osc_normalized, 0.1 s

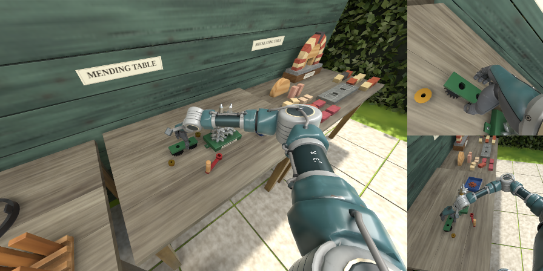R 649 -139 54, 0 0 -100, 98 21 0, 71, tips 15 4 124, 21 90 126, 4 90 125, -12 91 122, -28 92 108. Base. Head -23 42. Camera 131 -36 571, 68 -28 -68, -39 -92 0

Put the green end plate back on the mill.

[0.002, 0.001, -0.033, 0.000, 0.000, -0.007, -0.04, 0.000, 0.024, 0.000, 0.000, -0.024, 0.000, 0.000, -0.022, 0.000, 0.000, -0.025, 0.000, -0.002, -0.026, -0.002, 0.000, 0.000, 0.000, 0.000, 0.000]
